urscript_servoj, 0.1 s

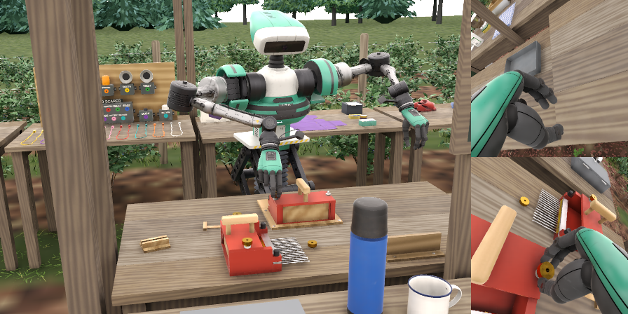R joints 104 59 -114 115 49 -70 93, 511 -242 941, 1 1 -100, 91 -41 0, 20, tips 14 29 124, 24 64 126, 6 64 125, -10 43 56, -22 42 51. L joints 32 103 -35 126 69 -49 45, 431 378 1008, 0 2 -100, -100 -8 0, 32, tips 15 -23 124, 24 -70 126, 6 -70 125, -10 -40 66, -21 -39 59. Torso joints 294. Base. Camera 1880 -911 1505, -90 35 -28, 37 93 -3
servoj([1.8112, 1.0212, -1.9956, 2.0018, 0.8496, -1.2209, 1.6161]) # right
rq_move(202) # right
set_thumb([0.014, 0.029, 0.124]) # right
set_index([0.024, 0.064, 0.126]) # right
set_middle([0.006, 0.064, 0.125]) # right
set_ring([-0.010, 0.043, 0.056]) # right
set_little([-0.022, 0.042, 0.051]) # right
servoj([0.5596, 1.7957, -0.6123, 2.1996, 1.1984, -0.8610, 0.7940]) # left
rq_move(170) # left
set_thumb([0.015, -0.023, 0.124]) # left
set_index([0.024, -0.070, 0.126]) # left
set_middle([0.006, -0.070, 0.125]) # left
set_ring([-0.010, -0.040, 0.066]) # left
set_little([-0.021, -0.039, 0.059]) # left
set_torso([0.294])
set_base([0.000, 0.000, 0.0000])

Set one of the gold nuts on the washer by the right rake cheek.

servoj([1.7619, 0.8268, -1.9356, 1.8607, 0.9770, -1.5697, 2.0646]) # right
rq_move(242) # right
set_thumb([0.018, 0.042, 0.120]) # right
set_index([0.023, 0.056, 0.123]) # right
set_middle([0.006, 0.059, 0.123]) # right
set_little([-0.021, 0.041, 0.052]) # right
servoj([0.5598, 1.7953, -0.6117, 2.1986, 1.1999, -0.8611, 0.7926]) # left
rq_move(171) # left
set_index([0.024, -0.071, 0.125]) # left
set_middle([0.006, -0.071, 0.125]) # left
set_ring([-0.010, -0.040, 0.065]) # left
set_base([0.000, 0.000, 0.0002])
